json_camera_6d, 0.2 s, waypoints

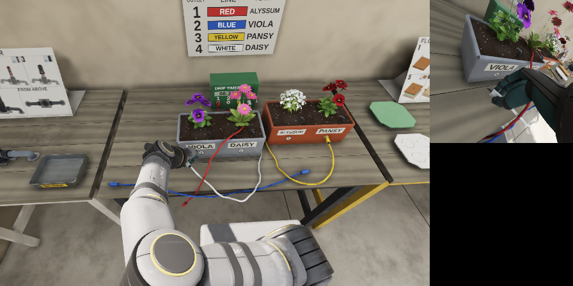R -100 71 730, -14 54 83, 73 -51 45, 9, tips 12 29 105, 20 51 106, 5 51 105. Base. Head -3 53. Camera 1558, 0 -60 -80
{"arm": {"position": [-0.100, 0.071, 0.730], "rotation": [-0.667, -0.672, 0.322, 0.732, -0.511, 0.451], "gripper": 0.009, "thumb": [0.012, 0.029, 0.105], "index": [0.020, 0.051, 0.106], "middle": [0.005, 0.051, 0.105]}, "base": [0.000, 0.000, 0.000], "head": [-0.050, 0.932]}

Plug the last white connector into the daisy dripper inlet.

{"arm": {"position": [-0.031, 0.075, 0.722], "rotation": [-0.492, -0.772, 0.403, 0.861, -0.362, 0.357], "gripper": 0.000, "thumb": [0.015, 0.049, 0.097], "index": [0.018, 0.040, 0.102], "middle": [0.005, 0.042, 0.101]}, "base": [0.000, 0.000, 0.000], "head": [-0.050, 0.931]}
